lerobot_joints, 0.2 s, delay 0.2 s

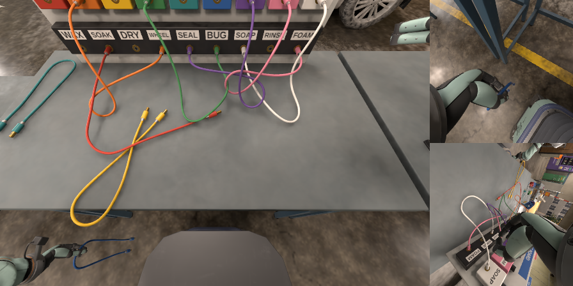R joints 110 114 -71 119 146 -62 -79, 496 -305 1075, 81 -1 -59, -18 95 -27, 0, tips 15 32 90, 16 48 92, 5 37 62. L joints -46 53 11 115 76 -53 87, 153 433 583, -1 -68 -73, -25 -71 66, 0, tips 13 -39 102, 18 -45 101, 4 -34 91. Torso joints 130. Base. Head 0 45. Camera 215 0 1216, 48 0 -88, 0 -100 0
{"right_j1.pos": 110.3, "right_j2.pos": 114.5, "right_j3.pos": -70.8, "right_j4.pos": 119.2, "right_j5.pos": 146.2, "right_j6.pos": -62.2, "right_j7.pos": -79.1, "right_grip.pos": 0, "right_thumb_x.pos": 14.7, "right_thumb_y.pos": 31.6, "right_thumb_z.pos": 90.1, "right_index_x.pos": 15.7, "right_index_y.pos": 47.7, "right_index_z.pos": 91.6, "right_middle_x.pos": 5.4, "right_middle_y.pos": 36.6, "right_middle_z.pos": 62.4, "left_j1.pos": -46.0, "left_j2.pos": 52.7, "left_j3.pos": 10.7, "left_j4.pos": 115.3, "left_j5.pos": 75.6, "left_j6.pos": -52.7, "left_j7.pos": 87.3, "left_grip.pos": 0, "left_thumb_x.pos": 13.5, "left_thumb_y.pos": -38.7, "left_thumb_z.pos": 101.8, "left_index_x.pos": 17.8, "left_index_y.pos": -45.0, "left_index_z.pos": 100.8, "left_middle_x.pos": 4.2, "left_middle_y.pos": -33.9, "left_middle_z.pos": 90.9, "t1.pos": 130.2, "forward.pos": 0.0, "left.pos": 0.0, "turn_left.pos": 0.0, "pan.pos": 0.0, "tilt.pos": 45.0}

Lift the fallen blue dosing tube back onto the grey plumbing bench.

{"right_j1.pos": 106.3, "right_j2.pos": 111.6, "right_j3.pos": -80.8, "right_j4.pos": 120.4, "right_j5.pos": 140.5, "right_j6.pos": -51.6, "right_j7.pos": -86.3, "right_grip.pos": 0, "right_thumb_x.pos": 14.7, "right_thumb_y.pos": 30.8, "right_thumb_z.pos": 90.3, "right_index_x.pos": 15.7, "right_index_y.pos": 47.9, "right_index_z.pos": 91.7, "right_middle_x.pos": 5.3, "right_middle_y.pos": 36.7, "right_middle_z.pos": 62.9, "left_j1.pos": -44.1, "left_j2.pos": 56.8, "left_j3.pos": 5.4, "left_j4.pos": 112.7, "left_j5.pos": 74.5, "left_j6.pos": -51.5, "left_j7.pos": 90.7, "left_grip.pos": 0, "left_thumb_x.pos": 16.1, "left_thumb_y.pos": -47.9, "left_thumb_z.pos": 97.4, "left_index_x.pos": 17.1, "left_index_y.pos": -37.7, "left_index_z.pos": 97.3, "left_middle_x.pos": 4.1, "left_middle_y.pos": -31.5, "left_middle_z.pos": 89.0, "t1.pos": 171.6, "forward.pos": -0.1, "left.pos": 0.0, "turn_left.pos": 0.0, "pan.pos": 0.0, "tilt.pos": 45.0}
